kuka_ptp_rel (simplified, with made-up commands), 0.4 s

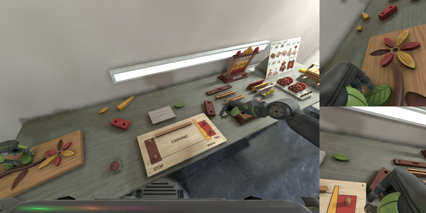R joints 2 78 -8 113 81 -47 27, 437 -336 866, -2 38 -93, 100 4 -1, 0, tips 15 38 124, 16 56 126, 6 43 74, -10 40 66, -21 39 60. L joints 46 90 -91 45 164 -76 -101, 250 647 782, -11 -19 -98, -82 57 -2, 17, tips 14 -25 124, 15 -68 125, 6 -45 62, -10 -43 56, -22 -42 51. Torso joints 361. Base. Head 0 49. Camera 98 0 1327, 66 0 -75, 0 -100 0

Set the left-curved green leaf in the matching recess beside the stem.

R: PTP_REL {A1 -0.13, A2 0.06, A3 0.07, A4 -0.01, A5 0.07, A6 0.09, A7 -0.05}
L: PTP_REL {A1 0.46, A2 0.26, A3 0.52, A4 -0.14, A5 -0.82, A6 -0.56, A7 0.56}
L: GRIP(3.4)
L: SET_thumb({thumb_x -2.4, thumb_y 18.2, thumb_z 4.2})
L: SET_index({index_x -2.6, index_y -16.8, index_z 4.9})
